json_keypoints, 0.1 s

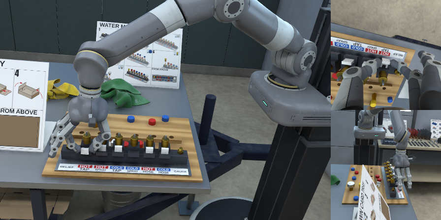R 757 159 93, 9 5 -100, 99 9 9, 22, tips 0 -24 176, 30 94 177, 0 22 178, -30 94 176. Camera 699 988 707, -18 -85 -49, -98 15 10
{"arm": {"points": [746.7, 153.4, 212.3, 736.1, 157.0, 91.0, 778.2, 160.9, 94.8], "thumb": [0.0, -24.0, 175.5], "index": [30.3, 94.3, 176.6], "middle": [0.0, 21.8, 177.8], "ring": [-30.3, 94.4, 175.8]}}

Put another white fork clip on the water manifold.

{"arm": {"points": [746.9, 154.4, 223.3, 734.1, 157.8, 101.8, 780.5, 162.0, 106.0], "thumb": [0.0, -26.2, 175.5], "index": [30.3, 95.3, 176.1], "middle": [0.0, 23.1, 177.8], "ring": [-30.3, 95.5, 175.3]}}
